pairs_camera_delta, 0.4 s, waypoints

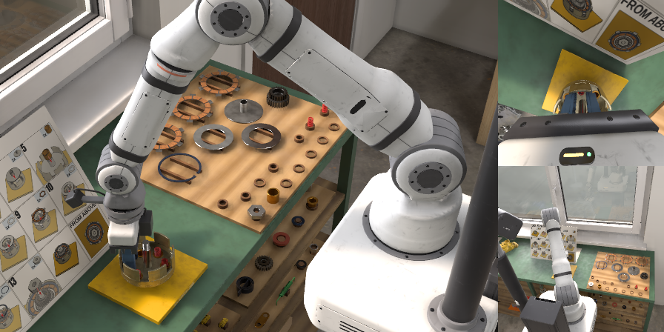R -216 170 1520, -1 75 66, 2 -66 75, 17. Base. Camera 1192, 2 -75 -66

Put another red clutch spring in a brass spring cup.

position x=+1 y=-30 z=-26 rotation rx=-0.6 ry=-0.1 rz=+0.2 | base forward=+0 left=+0 turn_left=+0.0
